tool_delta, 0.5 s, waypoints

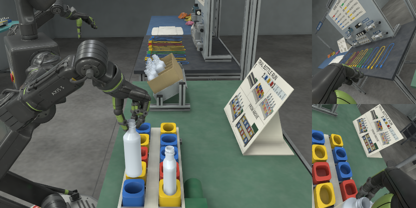R -72 367 734, 1 100 1, 72 -1 70, 15, tips 15 31 124, 24 60 126, 6 61 125, -10 43 56, -22 42 51. L -386 316 1783, 21 95 24, -63 32 -71, 96, tips 15 12 123, 21 -106 124, 4 -106 125, -13 -107 122, -28 -104 102. Base. Camera 654, -1 39 92, 100 2 0

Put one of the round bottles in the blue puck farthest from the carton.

R482483521501499500486t502521493i498488496m499491496r500500500l501499501 L499500501500500500500 B500500500
